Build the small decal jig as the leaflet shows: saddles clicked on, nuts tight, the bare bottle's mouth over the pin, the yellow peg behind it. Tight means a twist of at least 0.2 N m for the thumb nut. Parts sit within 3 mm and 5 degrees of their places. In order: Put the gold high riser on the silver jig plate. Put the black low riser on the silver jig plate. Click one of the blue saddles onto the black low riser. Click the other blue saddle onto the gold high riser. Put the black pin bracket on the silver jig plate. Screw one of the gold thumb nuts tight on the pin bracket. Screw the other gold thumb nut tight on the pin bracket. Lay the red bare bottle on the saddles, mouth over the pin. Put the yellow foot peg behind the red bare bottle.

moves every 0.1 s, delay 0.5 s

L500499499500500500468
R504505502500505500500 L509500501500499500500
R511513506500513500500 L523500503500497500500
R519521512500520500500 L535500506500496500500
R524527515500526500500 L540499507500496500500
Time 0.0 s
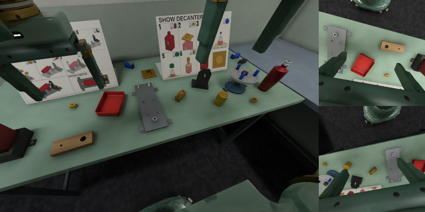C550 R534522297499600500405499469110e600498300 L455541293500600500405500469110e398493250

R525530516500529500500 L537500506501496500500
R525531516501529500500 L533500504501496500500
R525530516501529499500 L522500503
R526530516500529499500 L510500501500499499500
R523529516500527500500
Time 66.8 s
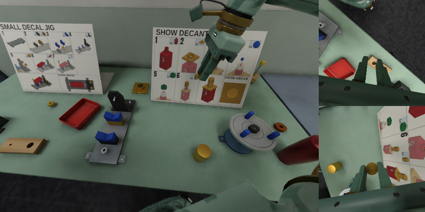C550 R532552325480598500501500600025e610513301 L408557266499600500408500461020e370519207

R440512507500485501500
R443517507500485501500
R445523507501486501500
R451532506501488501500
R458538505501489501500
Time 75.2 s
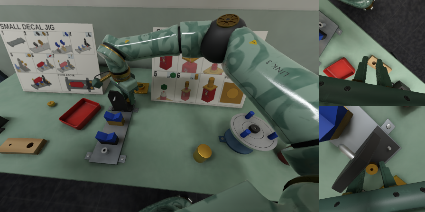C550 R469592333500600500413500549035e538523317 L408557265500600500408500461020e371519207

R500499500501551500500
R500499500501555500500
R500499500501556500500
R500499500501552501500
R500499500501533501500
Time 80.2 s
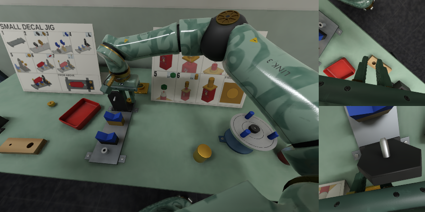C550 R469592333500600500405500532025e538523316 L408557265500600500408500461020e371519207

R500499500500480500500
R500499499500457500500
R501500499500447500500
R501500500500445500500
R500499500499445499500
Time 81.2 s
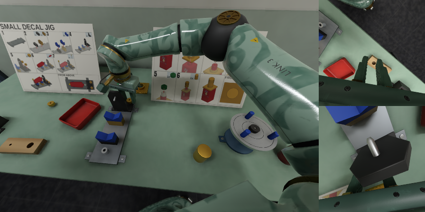C550 R469592333500600500401500512035e538522316 L408557265500600500408500461020e371519207

R500499500500556501500
R500499500501552501500e502506502
R500499500501533500500
R500499500500509500510
R500499500500480500500
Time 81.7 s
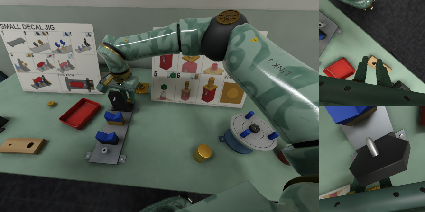C550 R469592333500600500414500550025e538523316 L408557265500600500408500461020e371519207

R500499500500457500500
R501500499500447500500
R501500499500445500500
R501500499500445499500
R500499499499452499482
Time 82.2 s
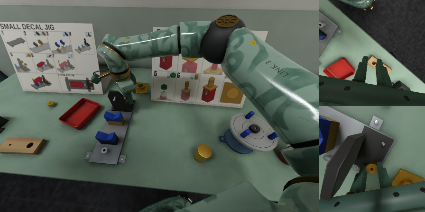C550 R469592333500600500438500578035e538524317 L408557265500600500408500461020e371519207

R500499499499489500500
R500499500500529500500
R500499500501551501500
R500499500501556501500
R500499500501556501500
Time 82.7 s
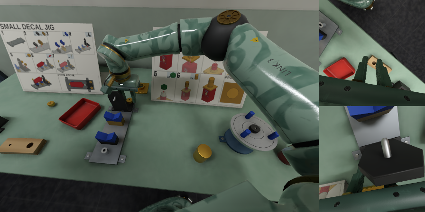C550 R469592333500600500400500495025e538522316 L408557265500600500408500461020e371519207

R501499500501551501500
R501499500501533501500
R501499500500509500510
R501499500500480500500
R500499499500457500500
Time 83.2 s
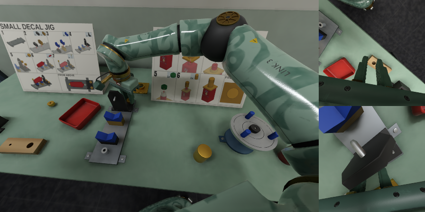C550 R469592333500600500426500567025e538523316 L408557265500600500408500461020e371519207

R500500499500446500500
R500500500500444499500
R500499500500445499500
R500499499500452500482
R501499499500489500500
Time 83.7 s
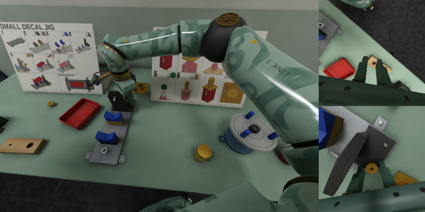C550 R469592333500600500425500566035e538523316 L408557265500600500408500461020e371519207

R501499500500530500500
R500499500500552500500
R500499500500555501500
R500499500501555501500
R500499500501552501500
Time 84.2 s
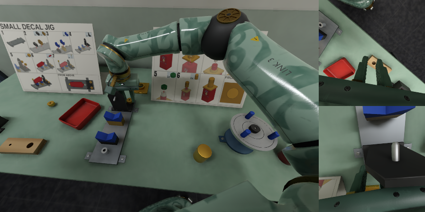C550 R469592333500600501400500496025e538521316 L408557265500600500408500461020e371519207

R500499500501533501500e502504501
R500499500500509500510
R500499500500480500500
R501499499500458500500
R501499499500447500500
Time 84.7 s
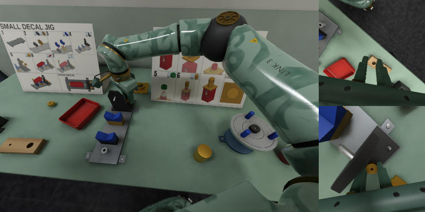C550 R469592333500600500439500579025e538523316 L408557265500600500408500461020e371519207

R500500499500445500500
R500500499500444500500
R500500500499452499482
R501499500500490500500
R500499500500530500500
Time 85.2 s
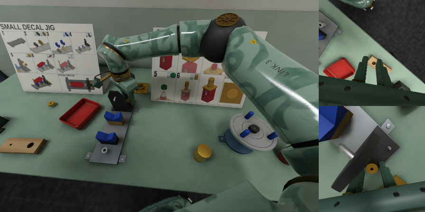C550 R469593333500600500413500550035e538523316 L408557266500600500408500461020e371519207

R500499499500551500500
R500499499501555501500
R500499499501555501500
R500499499500552501500
R500499499500533501500
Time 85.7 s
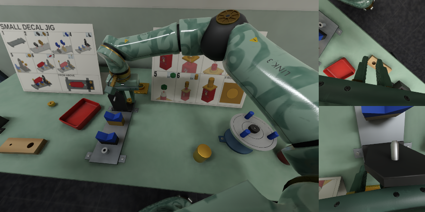C550 R469593333500600500401500513025e538522316 L408557266500600500408500461020e371519207

R500499499500513500500
hold
hold
R500499499500477500510
R500499499500455500500
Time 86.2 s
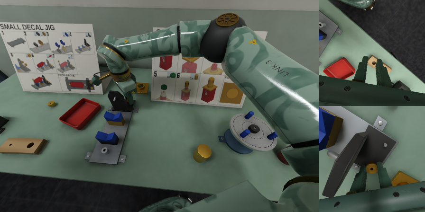C550 R469593333500600500447500585025e538524317 L408557266500600500408500461020e371519207

R500499500500445500500
R501499500499445500500
R501499500499445499500
R500499500500452499482
R500499500500489500500
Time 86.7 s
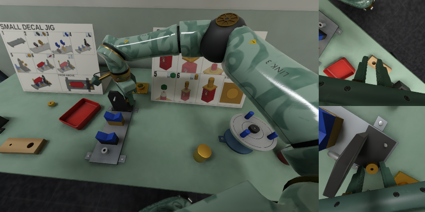C550 R469593333500600500425500566035e538523316 L408557266500600500408500461020e371519207

R500499499500530501500
R500499499501551501500e502506502
R500499499501555500500
R500499499500556501500
R500499499500552501500
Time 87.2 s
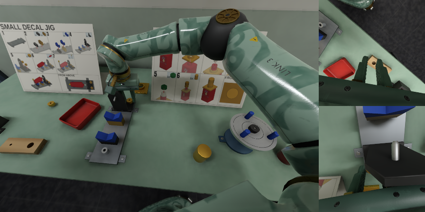C550 R469593333500600500400500496025e538522316 L408557266500600500408500461020e371519207

R500499499500533501500
R500499499501510500510
R500499499500480500500
R500499500500457500500
R501500500500447500500
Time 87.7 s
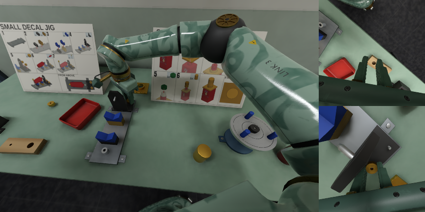C550 R469593333500600500439500579025e538524317 L408557266500600500408500461020e371519207

R501500500500445500500
R500499500499445499500
R500499500499452499482
R500500499500489500500
R500500499501530501500
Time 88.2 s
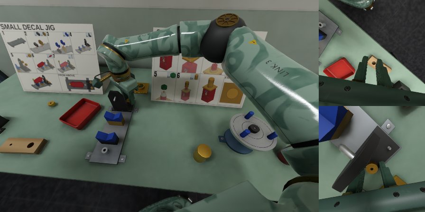C550 R469593333500600501413500549035e538523317 L408557266500600500408500461020e371519207

R500500499500551501500
R500500499500555501500
R500500499500556500500
R500500500501552500500
R500500500501533501500
